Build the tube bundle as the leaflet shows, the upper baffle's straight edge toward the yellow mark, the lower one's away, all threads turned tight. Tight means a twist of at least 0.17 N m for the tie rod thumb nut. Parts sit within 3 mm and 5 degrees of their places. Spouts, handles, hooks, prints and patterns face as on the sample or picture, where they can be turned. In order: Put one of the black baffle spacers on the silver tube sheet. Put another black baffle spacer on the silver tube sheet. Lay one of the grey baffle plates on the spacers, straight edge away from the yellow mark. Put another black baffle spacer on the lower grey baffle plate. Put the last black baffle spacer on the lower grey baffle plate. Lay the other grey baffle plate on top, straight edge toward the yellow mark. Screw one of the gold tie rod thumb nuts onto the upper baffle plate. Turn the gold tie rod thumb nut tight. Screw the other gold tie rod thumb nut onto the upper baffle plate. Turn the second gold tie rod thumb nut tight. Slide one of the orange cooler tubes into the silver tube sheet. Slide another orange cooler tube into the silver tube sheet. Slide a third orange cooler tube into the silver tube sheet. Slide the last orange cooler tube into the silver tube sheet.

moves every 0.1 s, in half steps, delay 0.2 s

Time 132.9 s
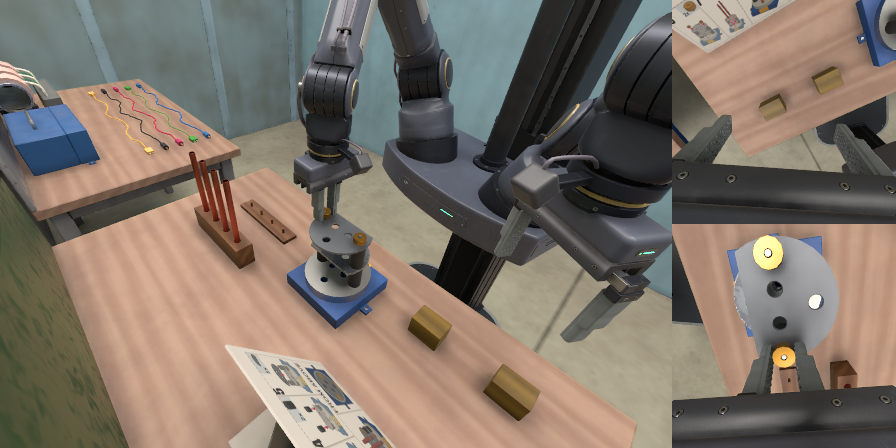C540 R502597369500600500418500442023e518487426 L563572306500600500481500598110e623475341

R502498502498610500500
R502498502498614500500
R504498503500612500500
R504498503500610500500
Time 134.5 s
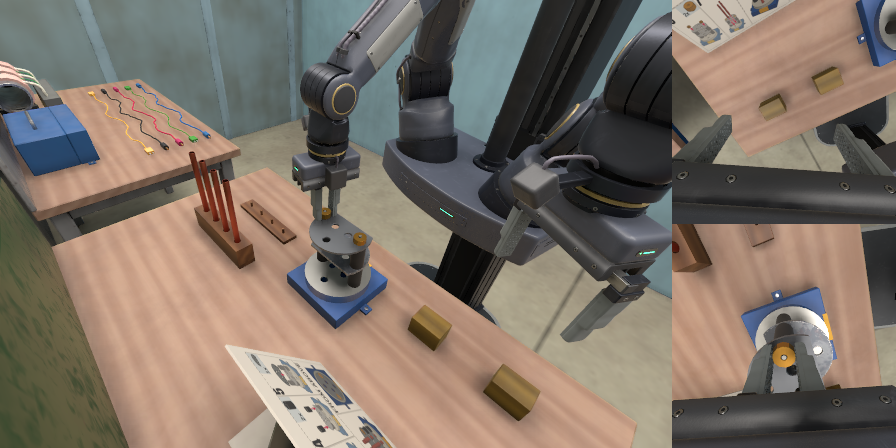C540 R502597369500600500592500540023e551488404 L563572306499600500481500598110e623475341

R502498500500612500500
R502498500500610500500e540532467
R502498500500610500500
R502498500500604500500
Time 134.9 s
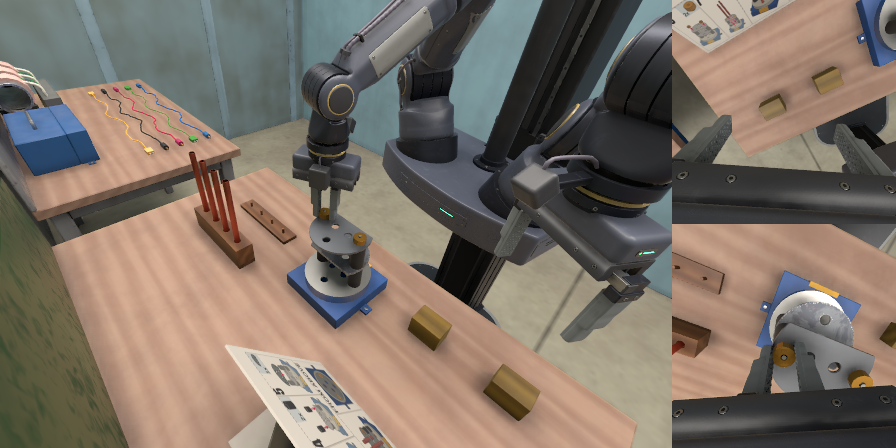C540 R502597369500600500591500459023e559493398 L563572306499600500481500598110e623475341

R502498500500564500500
hold
hold
R502498500500500500511
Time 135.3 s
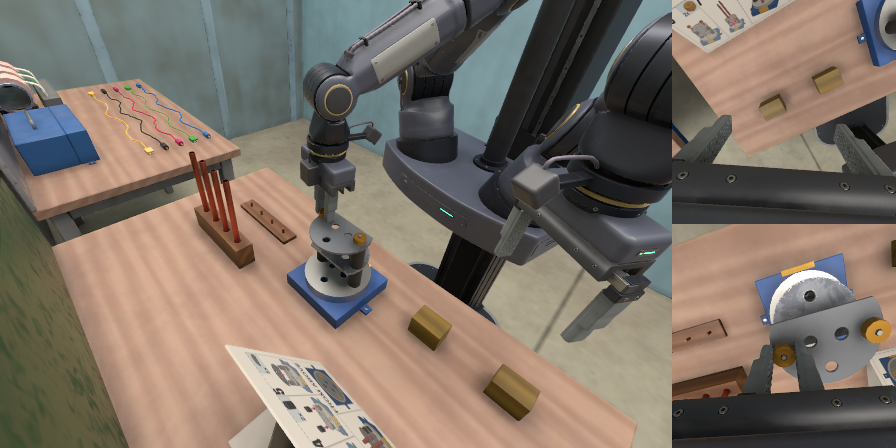C540 R502597369500600500552500415023e565499393 L563572306499600500481500598110e623475341

hold
hold
hold
hold
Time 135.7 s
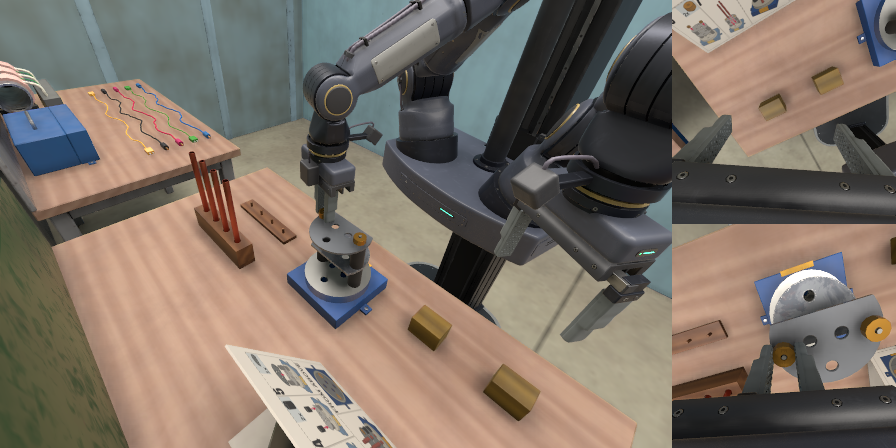C540 R502597369500600500552500414023e566499393 L563572306499600500481500598110e623475341

hold
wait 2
R501500504500498500500
R501500504500470500500
R499498504500426500500
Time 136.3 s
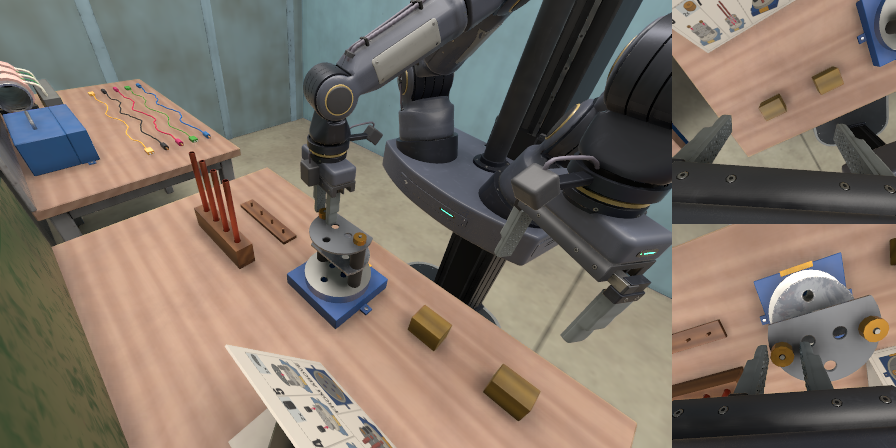C540 R502597368500600500552500415034e566499393 L563572306499600500481500598110e623475341

R500498502498398500500
R500498502498388500500
R502498502500388500500e468476524
R502498502500390500500
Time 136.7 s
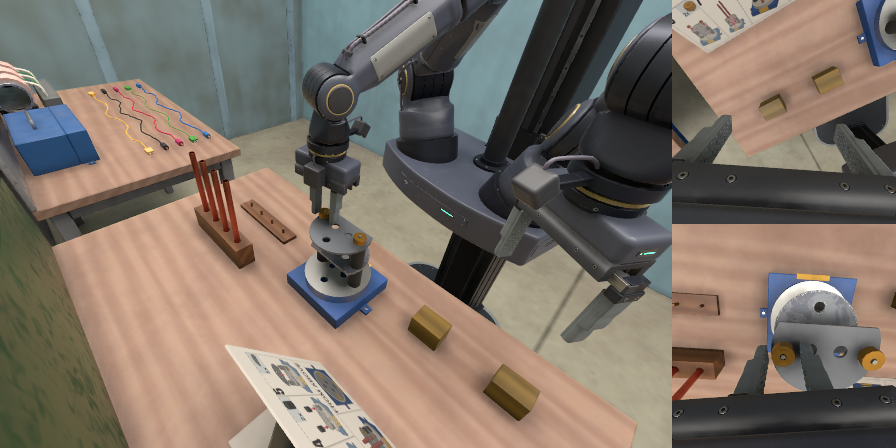C540 R502597369500600500585500448034e561495396 L563572306499600500481500598110e623475341

R502500502500390500500
R499498504500388500500
R499498504500386500500
R502498502498390500500
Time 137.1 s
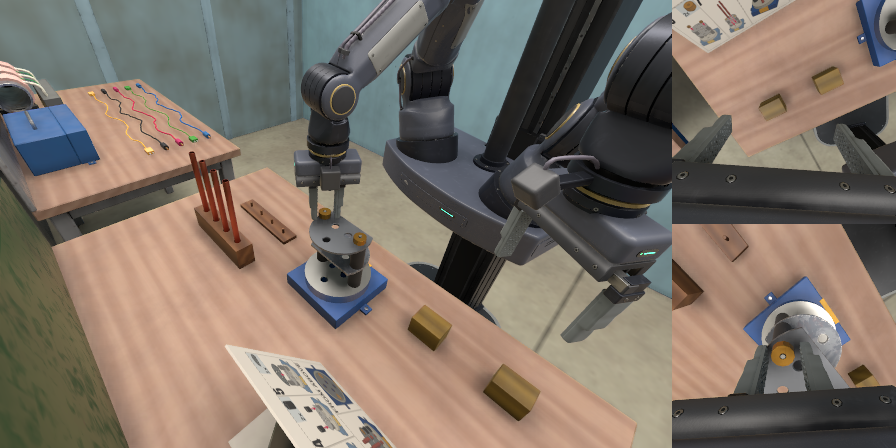C540 R502597369500600500592500538034e551489404 L563572306499600500481500598110e623475341

R502498502498388500500
R502498502500388502500
R502498502500390500500
R500498502500388500500
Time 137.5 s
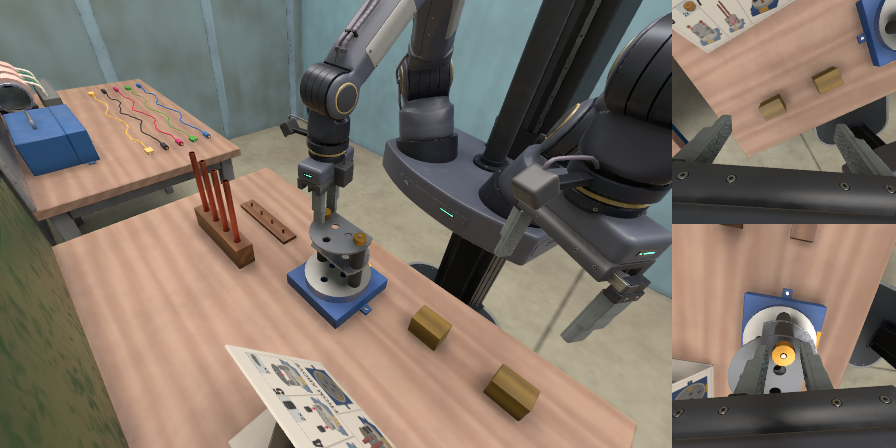C540 R502597369500600500543500590034e544486409 L563572306499600500481500598110e623475341

R499498504500386500500
R501500504500388500500
R502500502500390500500e467500520
R500498502500388500500
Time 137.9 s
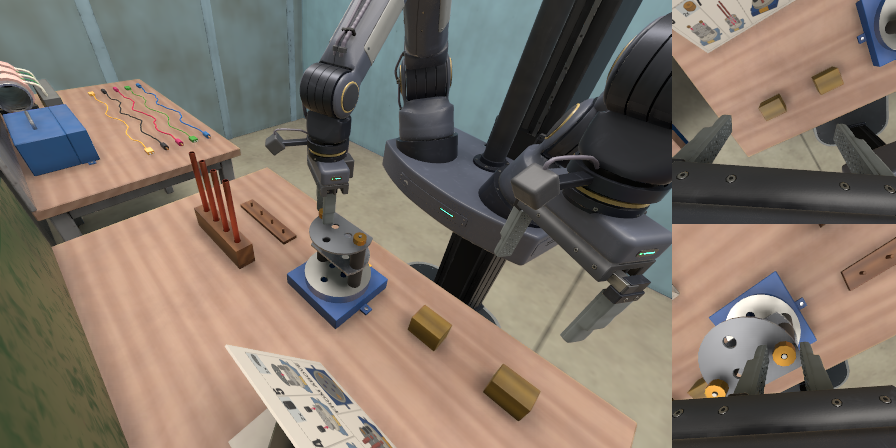C540 R502597369500600500461500592034e536484415 L563572306499600500481500598110e623475341

R500498502500388500500
R500498502500388500500
R502498502500388500500
R502498502500388500500
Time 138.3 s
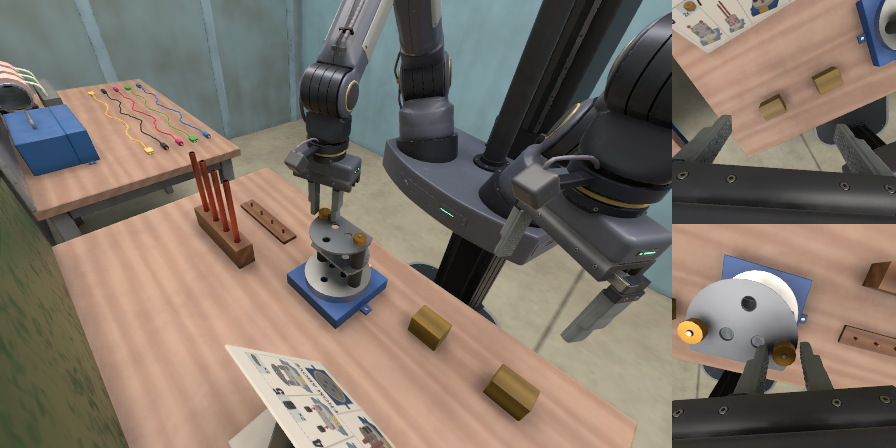C540 R502597369500600500406500534034e528485420 L563572306499600500481500598110e623475341

R502500502500388500500
R502500502500386500500
R502498502500388500500
R502498502500386500500
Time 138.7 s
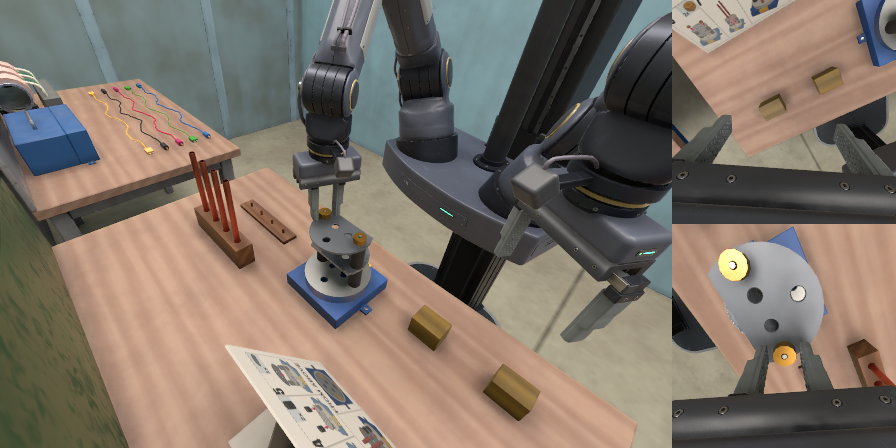C540 R502597369500600500412500453034e520486425 L563572306499600500481500598110e623475341

R500498502500388500500e474512517
R500500502498388500500
R502500502500388500500
R501498504500388500500
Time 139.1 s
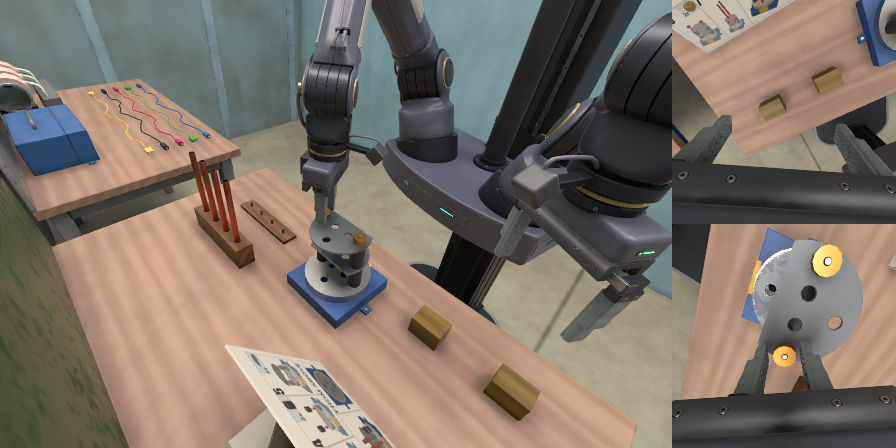C540 R502597369500600500476500403034e514489429 L563572306499600500481500598110e623475341

R500498502500416500500
R502500502500464500500
hold
hold
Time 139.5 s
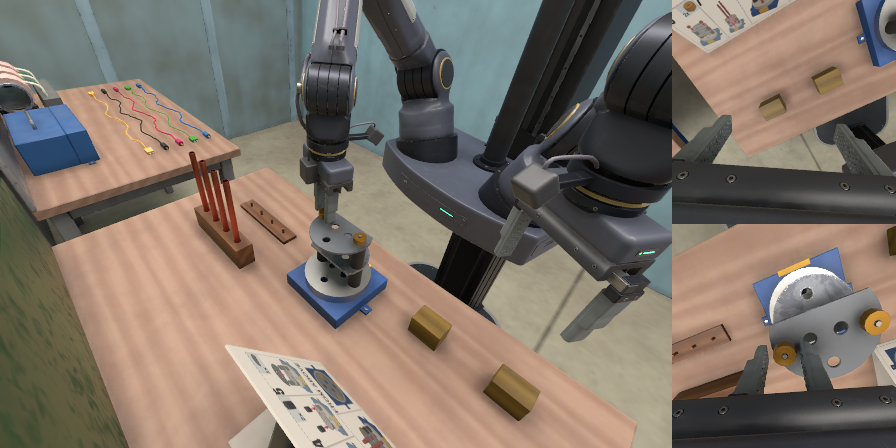C540 R502597369500600500550500413034e508492432 L563572306499600500481500598110e623475341

R502498502500502500467
hold
hold
hold
hold
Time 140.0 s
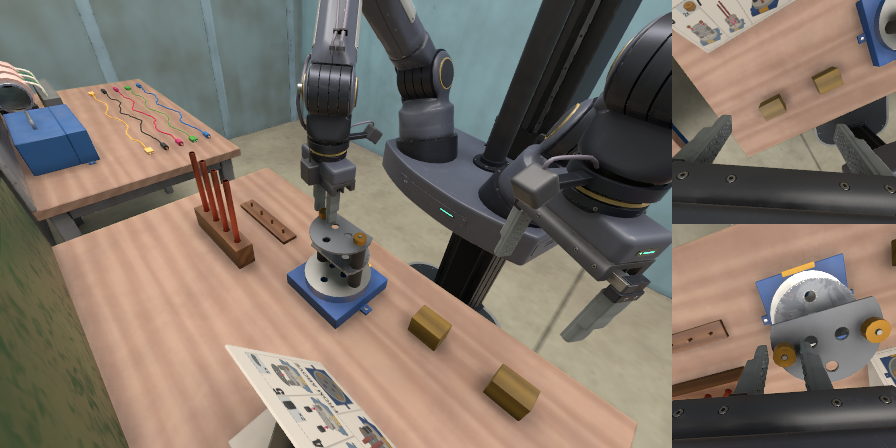C540 R502597369500600500553500415034e508492432 L563572306499600500481500598110e623475341

R500498502
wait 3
R500498502500528500500
R500498502500574500500
R500498502500604500500
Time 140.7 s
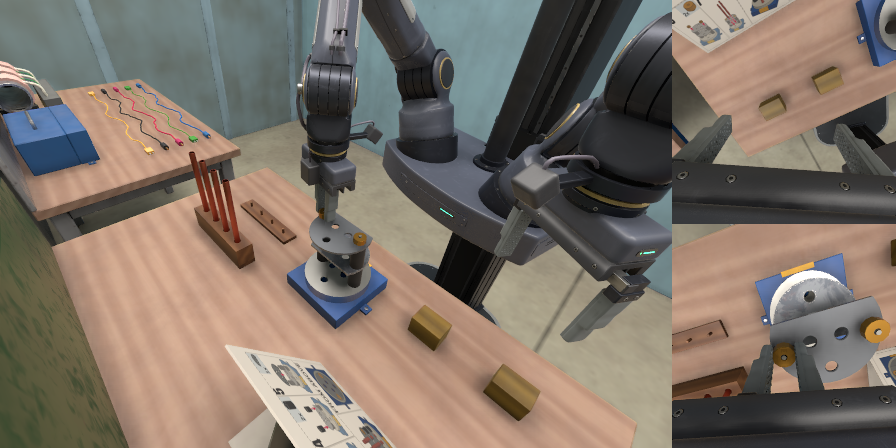C540 R502597369500600500553500415023e508492432 L563572306499600500481500598110e623475341

R500500502500612500500
R499500504500614500500
R499500504500614500500
R499500504500610500500e537484479
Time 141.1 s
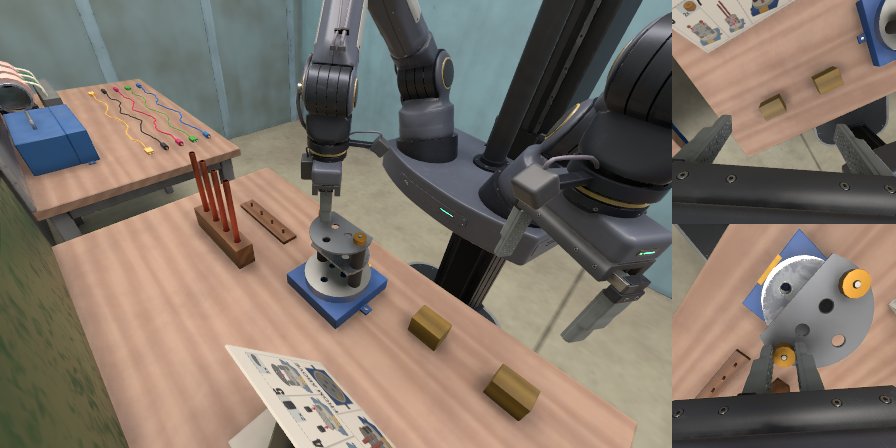C540 R502597369500600500489500401023e512490430 L563572306499600500481500598110e623475341

R499500504500612500500
R501500504500612502500
R501500504500614502500
R501500506500612500500
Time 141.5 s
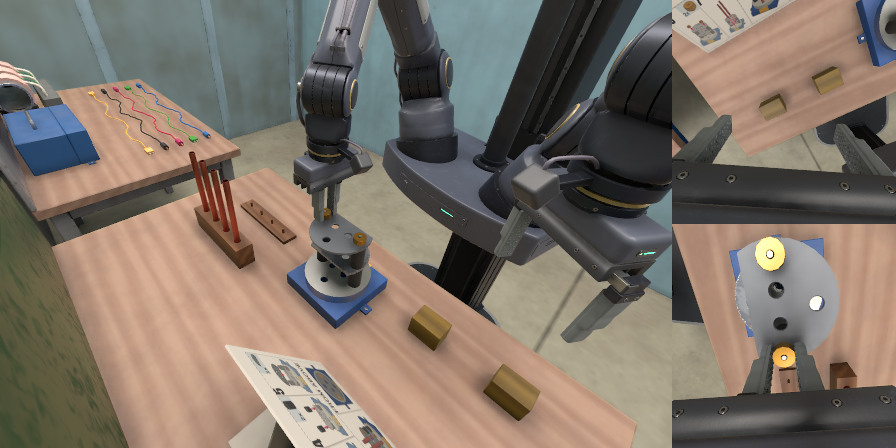C540 R502597368500600500413500451023e521486424 L563572306499600500481500598110e623475341

R501500506500612500500
R503500507500612500500
R503500505502610500500
R503500505502612500500
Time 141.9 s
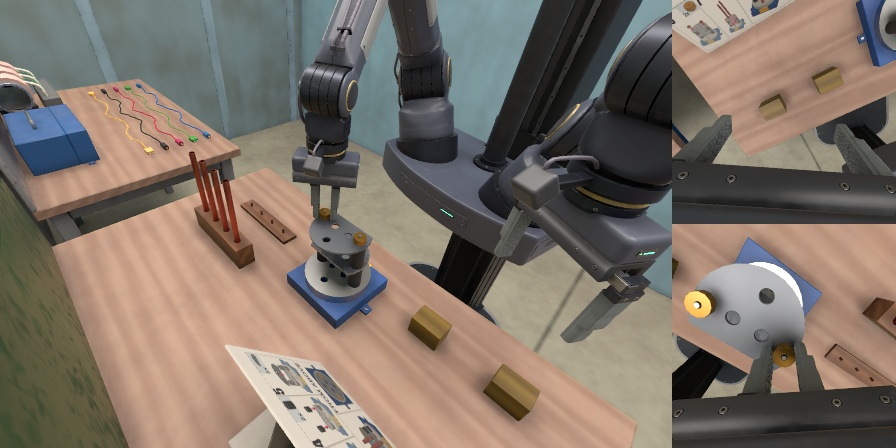C540 R502597368500600499403500522023e527485421 L563572306499600500481500598110e623475341

R503500505500614500500
R503500505500612500500
R505500505500612498500
R505500503500610498500e543508468
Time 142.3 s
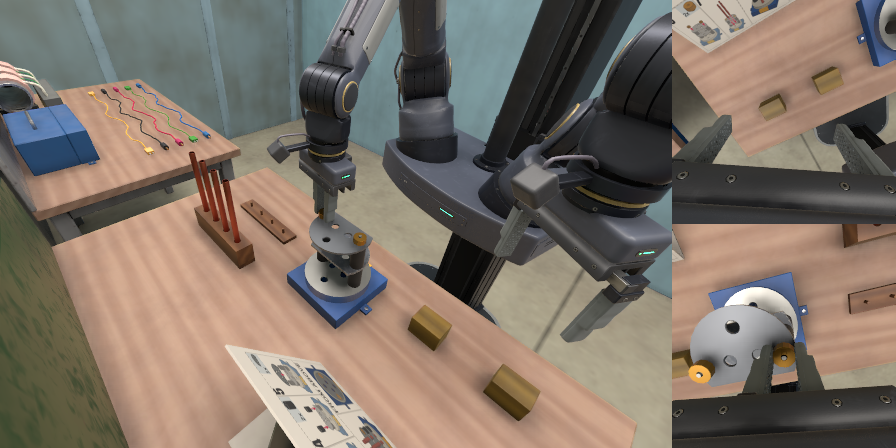C540 R501597368500600499451500587022e534484416 L563572306499600500481500598110e623475341

R505500503500612498500
R505500503500614498500
R506500501500610498500
R504500501500612500500
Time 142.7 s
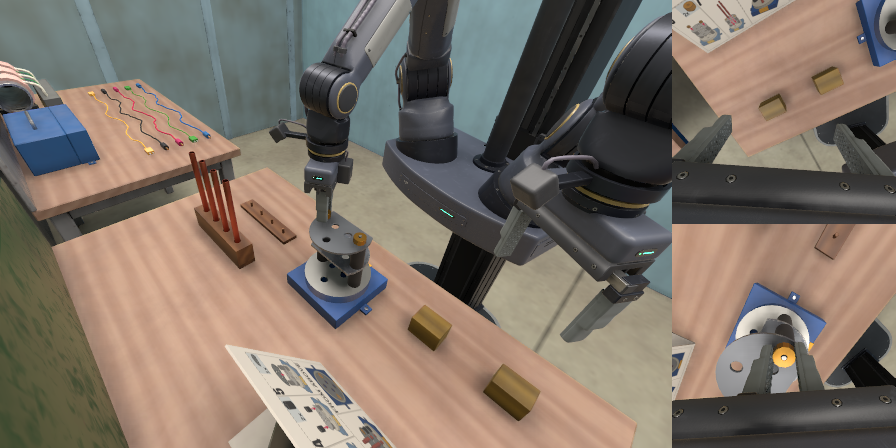C540 R501597369499600500532500595022e544486410 L563572306500600500481500598110e623475341

R504500501500612500500
R504500501500612500500
R504500501500610500500
R502500500498612500500
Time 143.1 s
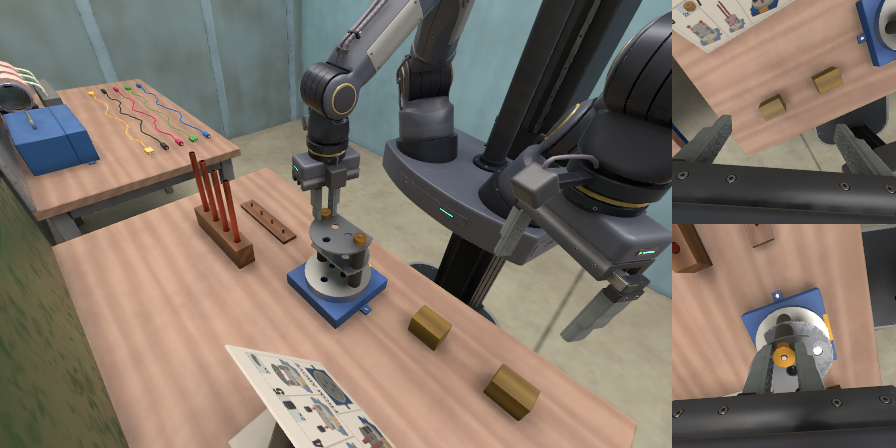C540 R502597369500600500592500539022e552489404 L563572306499600500481500598110e623475341

R502500498498614500500e540532465
R502500500500612500500
R502500500500612500500
R500498500500584500500
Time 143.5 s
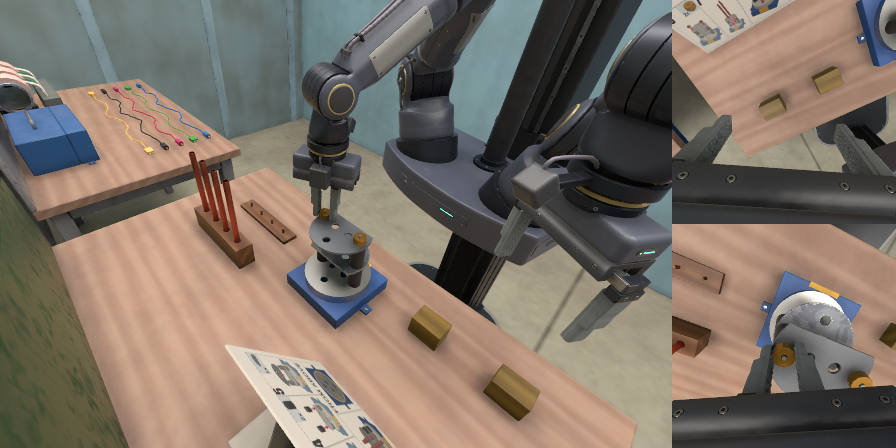C540 R502597369500600500591500459022e560494397 L563572306499600500481500598110e623475341

R500498500500540500500
hold
hold
R500498500498498500511
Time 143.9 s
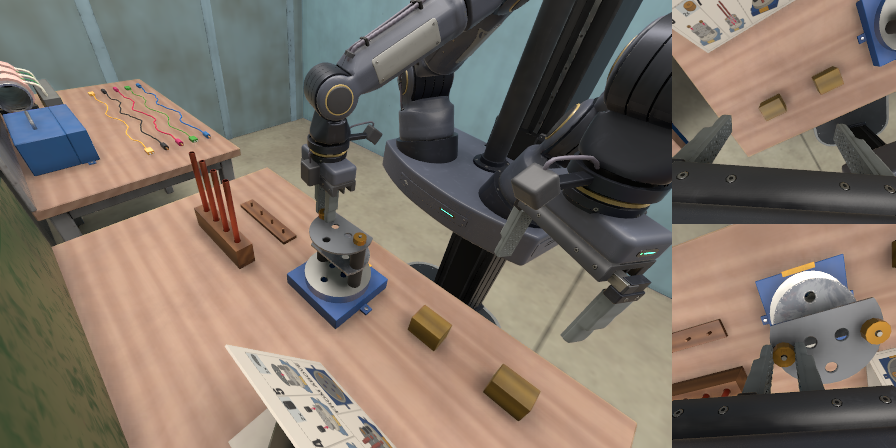C540 R502597369500600500553500415022e566499393 L564572306499600500481500598110e623475341

hold
hold
hold
hold
R501500504
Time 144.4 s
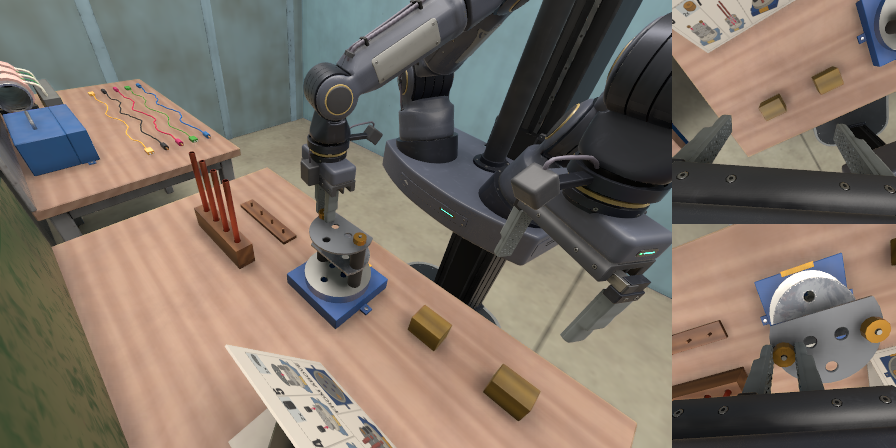C540 R502597369500600500552500415028e566499393 L563572306499600500481500598110e623475341

hold
hold
R502498502500488500500
R502498502500448500500
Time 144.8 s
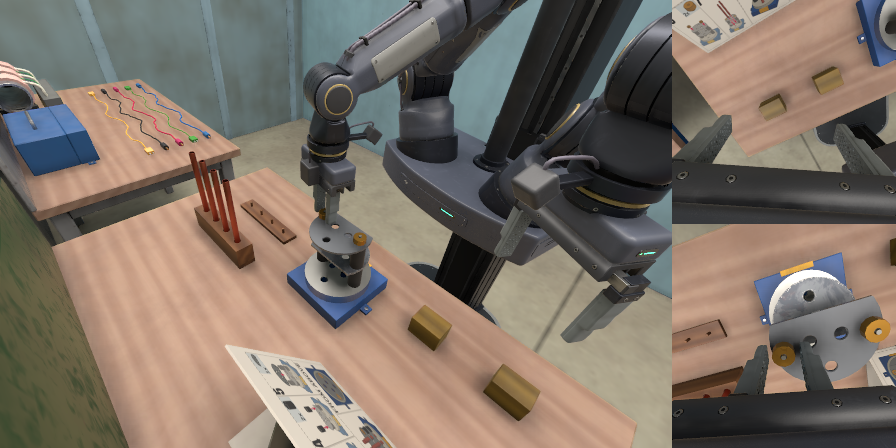C540 R502597369500600499553500415033e565499393 L563572306499600500481500598110e623475341

R502500502500410500500
R500500502500392500500
R500498502500388500500
R500498502500386500500e468476526
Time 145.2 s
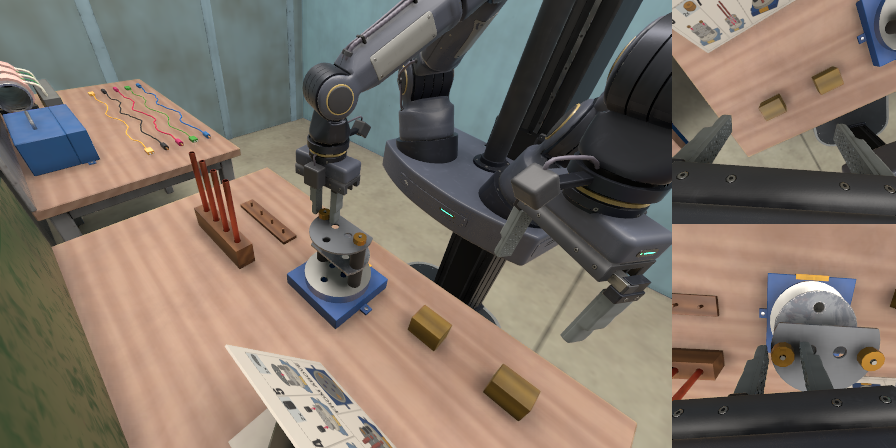C540 R502597369500600500585500447033e562496396 L563572306499600500481500598110e623475341

R501498504500388502500
R501498504500388500500
R502498502500390500500
R500498502500390500500
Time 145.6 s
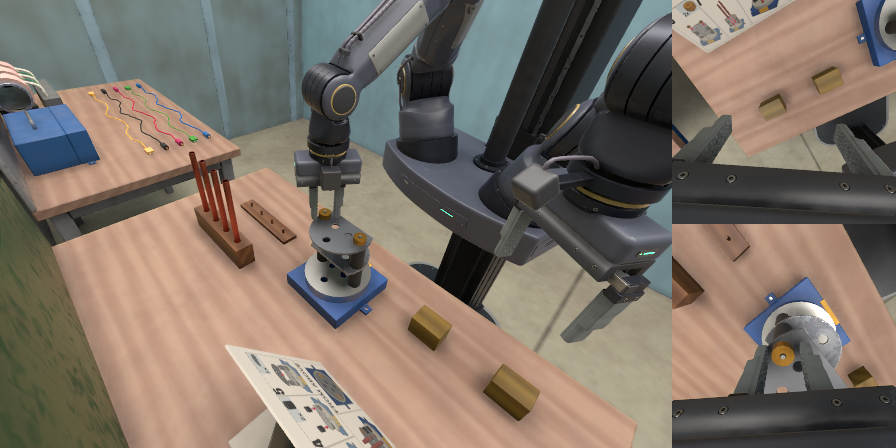C540 R502597369500600500596500529033e555490402 L563572306499600500481500598110e623475341

R502498502500388500500
R500498502498388500500
R499500504500390500500
R499498504500388500500
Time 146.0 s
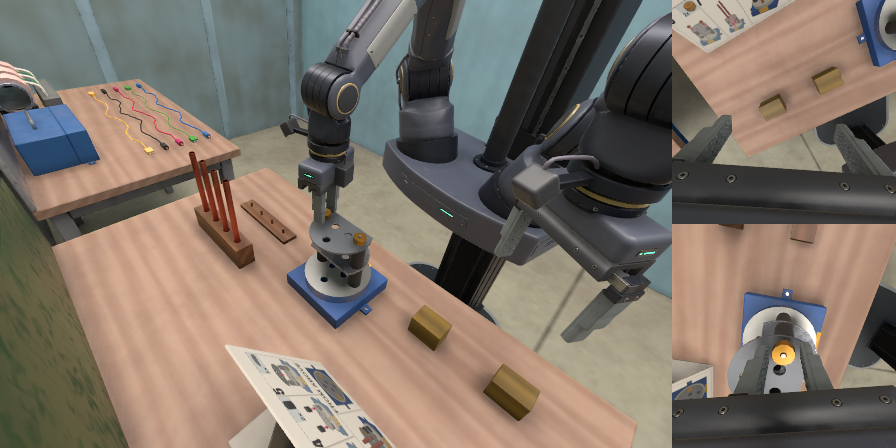C540 R502597369500600500543500590033e546486408 L563572306499600500481500598110e623475341

R502498502500386500500
R502498502500388500500
R502498502500388500500e467500522
R502498502500388500500
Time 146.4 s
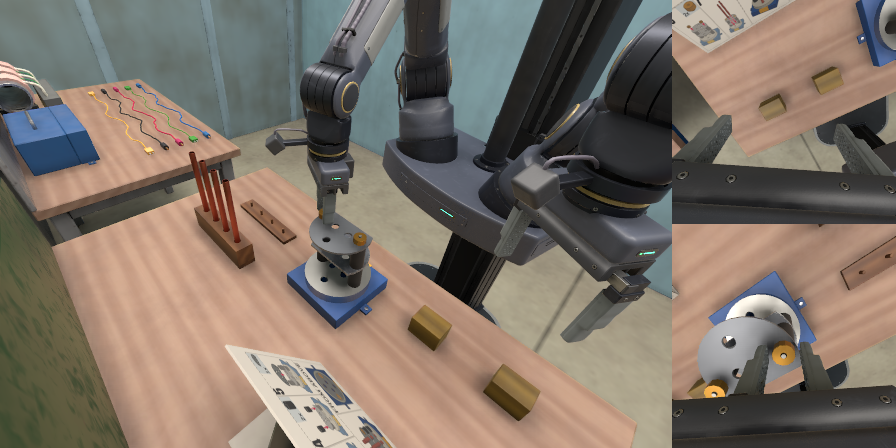C540 R502597369500600500452500588033e535484416 L563572306499600500481500598110e623475341

R502500502500388500500
R500500502500390500500
R500498502500388500500
R502498502500386500500
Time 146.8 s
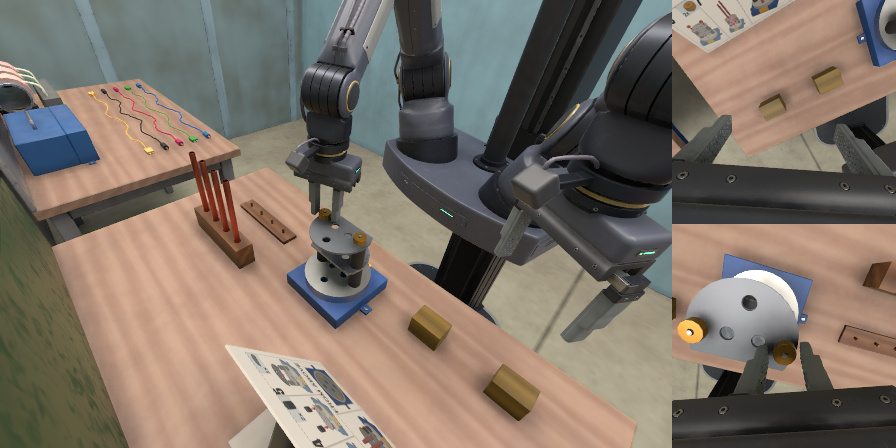C540 R502597369500600500406500534033e529485420 L563572306499600500481500598110e623475341

R501498504500386500500
R501498504500390500500
R502498502500390500500
R500500502500388500500
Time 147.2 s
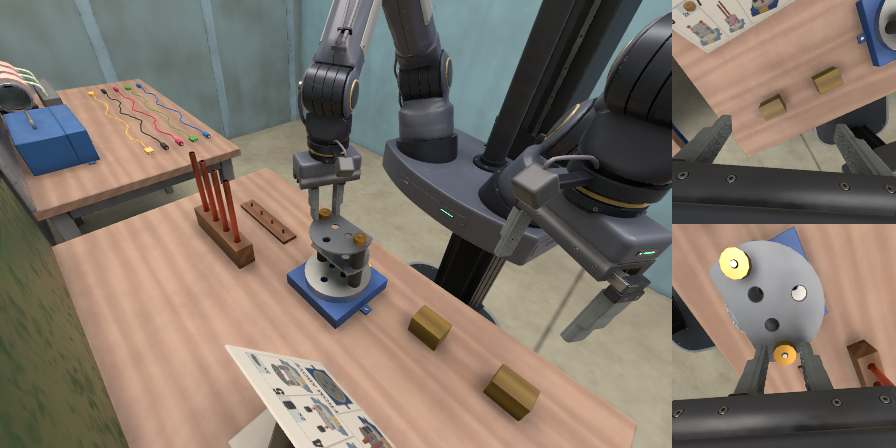C540 R502597369500600500412500452033e521486425 L563572306499600500481500598110e623475341

R500500502500388500500e470512514
R502500502500390500500
R502498500500390500500
R502498502500386500500
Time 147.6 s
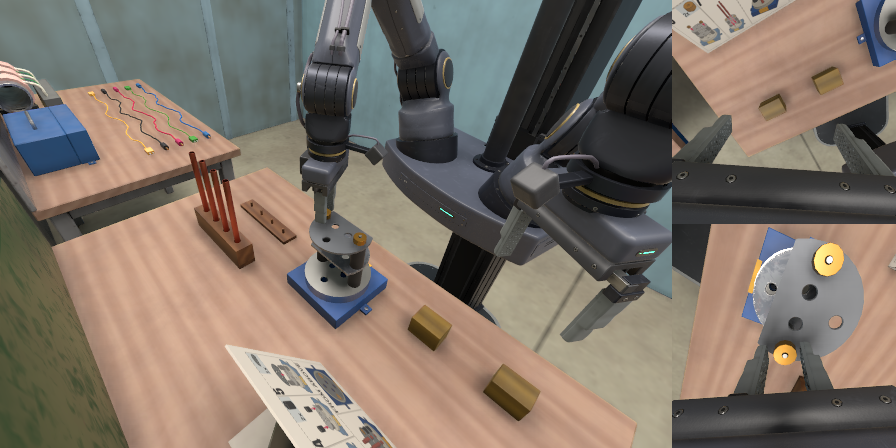C540 R502597369500600500476500403033e514489429 L563572306499600500481500598110e623475341

R500498502500400500500
R502500502500442500500
R502500502498480500500
hold
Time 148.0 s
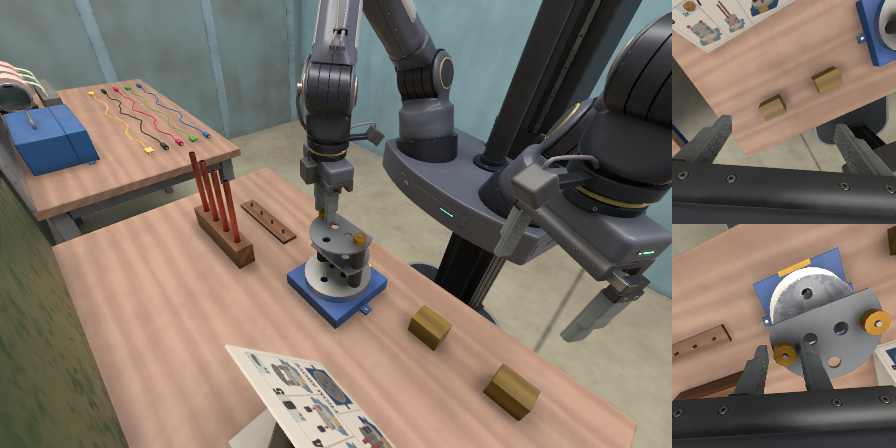C540 R502597369500600500550500413033e508492432 L563572306499600500481500598110e623475341

hold
R500498500500502500467
hold
R502498502500500500500
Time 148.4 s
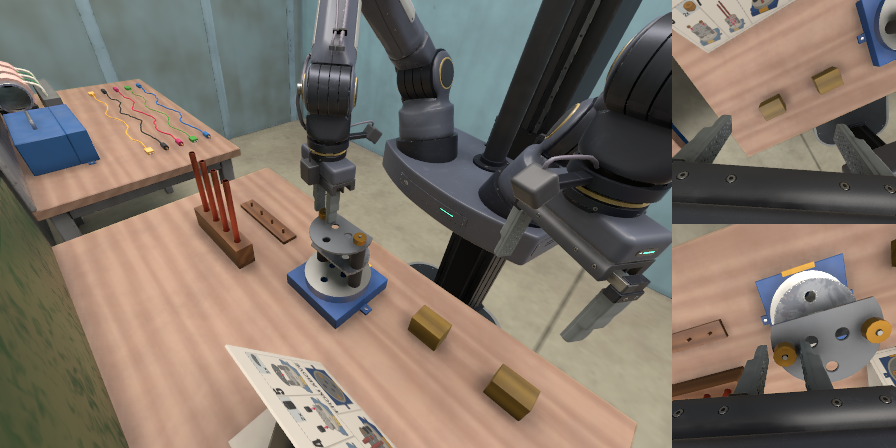C540 R502597369500600499553500415033e507492433 L563572306499600500481500598110e623475341

hold
hold
hold
hold
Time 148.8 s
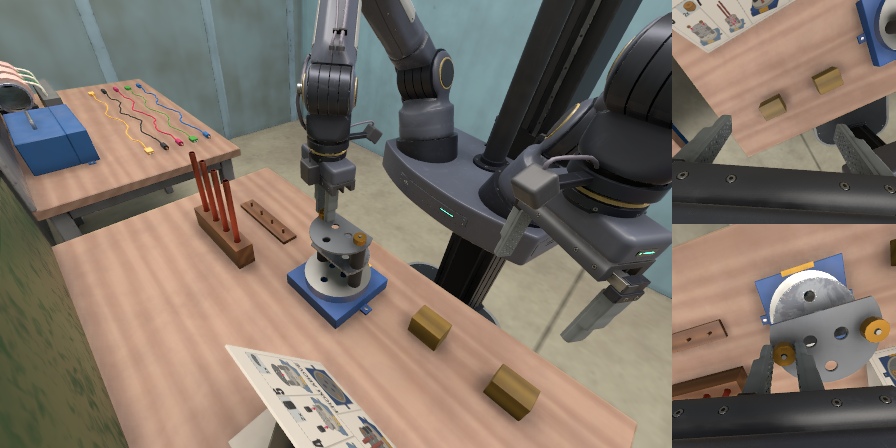C540 R502597369500600499553500415022e507492433 L563572306499600500481500598110e623475341

hold
R500498502500510500500
R500498502500550500500
R500500502500592500500
R500500502500608500500
R499500504500612500500
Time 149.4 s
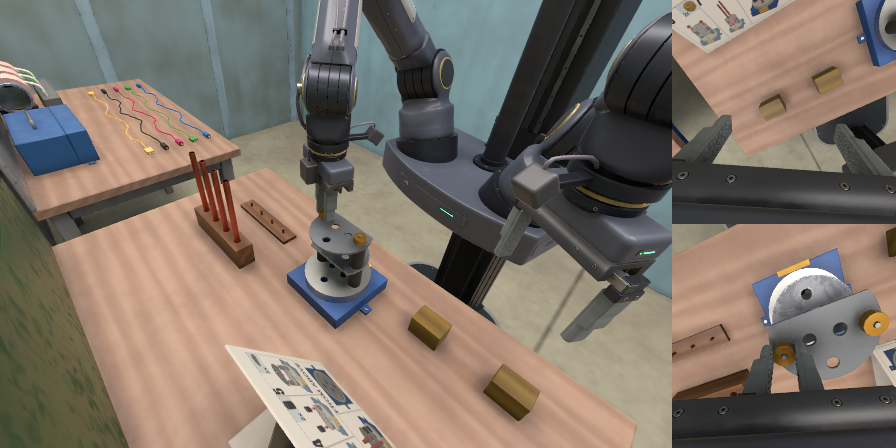C540 R502597369500600499530500405022e510491431 L563572306499600500481500598110e623475341

R499500504500614500500e535484479
R501500504500612500500
R501500504500612500500
R501500504500612500500
